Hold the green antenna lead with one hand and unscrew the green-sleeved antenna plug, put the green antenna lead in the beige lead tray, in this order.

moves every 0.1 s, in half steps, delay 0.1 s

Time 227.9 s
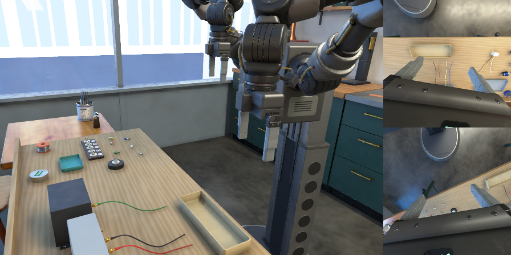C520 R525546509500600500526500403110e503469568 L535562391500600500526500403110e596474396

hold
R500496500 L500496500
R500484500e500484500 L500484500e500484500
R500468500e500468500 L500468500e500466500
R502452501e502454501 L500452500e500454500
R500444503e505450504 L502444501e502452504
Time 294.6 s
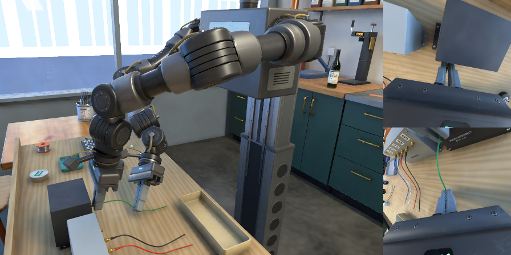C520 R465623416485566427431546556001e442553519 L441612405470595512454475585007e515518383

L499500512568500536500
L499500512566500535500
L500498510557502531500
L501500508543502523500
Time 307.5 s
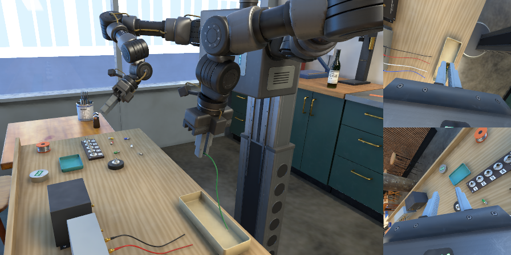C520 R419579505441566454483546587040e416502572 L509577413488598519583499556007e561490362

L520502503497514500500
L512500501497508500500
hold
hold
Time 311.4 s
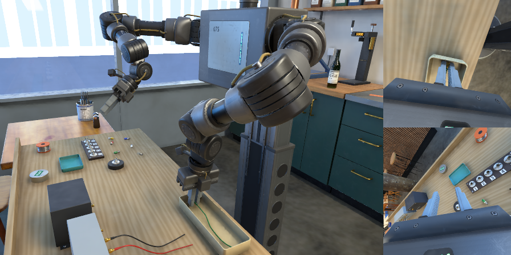C520 R419579505441566454483546587040e416503572 L504626430490598517588501547007e536526371

hold
L501486498
L501466498
L501440498
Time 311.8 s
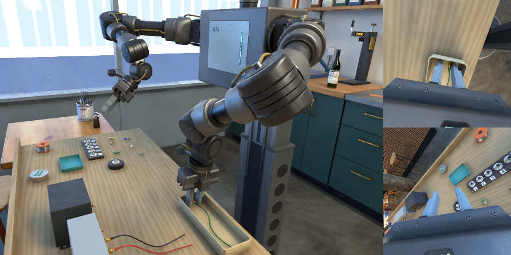C520 R419579505441566454483546587040e416503572 L505625430490598517588501547020e536525371

L502418497e499432492
L502402497
L502394497
L502394497501502498525
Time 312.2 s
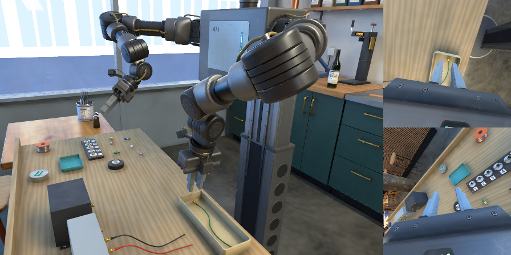C520 R419579505441566454483546587040e416503572 L505607429489598517588501547020e537509368

L502394497
L501396498e515410504
L501404498e518414506
L501418498
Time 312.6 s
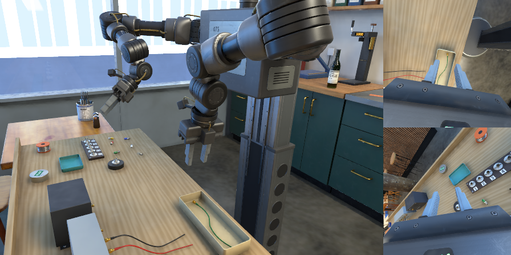C520 R419579504441566454483546587040e416503572 L505588429490598518588501547044e540495368

L501432498
L501456498
L501480498
L500496500
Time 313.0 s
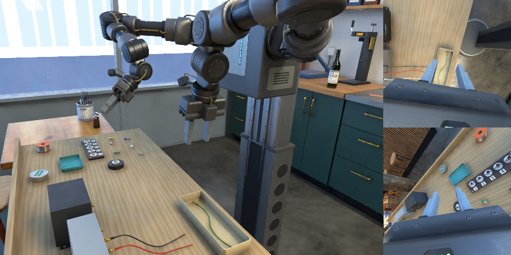C520 R419579505441566454483546587040e416502572 L505574428490598518588501547045e544484369

hold
hold
hold
hold
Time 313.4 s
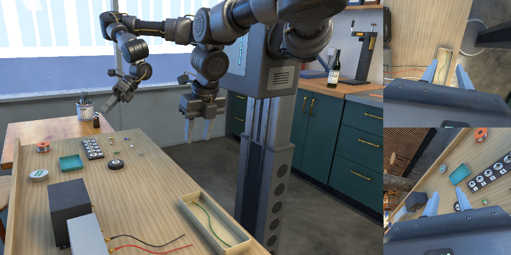C520 R419579505441566454483546587040e416502572 L505573428490598518588500547045e544483369

hold
hold
hold
hold
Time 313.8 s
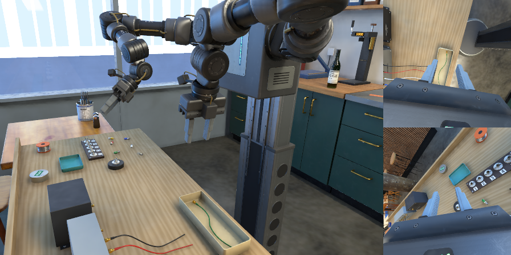C520 R419579505441566454483546587040e416502572 L505573428490598518588500547045e544483369

hold
hold
hold
hold
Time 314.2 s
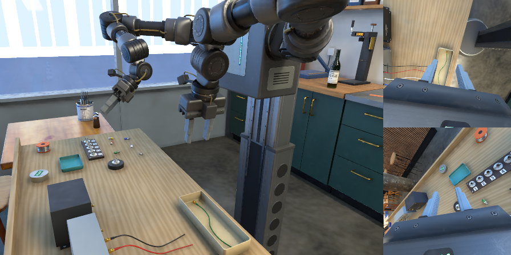C520 R419579505441566454483546587040e416502572 L505573428490598518588500547045e544483369

done
